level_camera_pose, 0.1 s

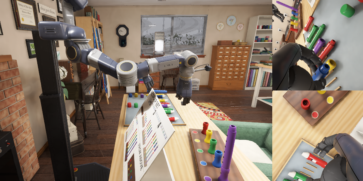R 264 300 878, 3 64 77, -4 77 -63, 54, tips 15 12 124, 24 81 126, 6 81 125, -10 40 66, -21 39 60. L 117 399 1330, 42 90 -6, -1 7 100, 18, tips 15 -31 124, 24 -64 125, 6 -64 125, -9 -40 58, -21 -40 52. Base. Camera 496, 0 29 96, 100 1 0
R566575469503564577496577437054t500500500i500500500m500500500r500500500l500500500 L529600583542590494499507600018t500500500i500500500m500500500r500500500l500500500 B500500500

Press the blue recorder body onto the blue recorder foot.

R566575469503563577496577437054r500500499 L530599583542590494499507600003t502484495i498510497m500508497r500499499l500499499
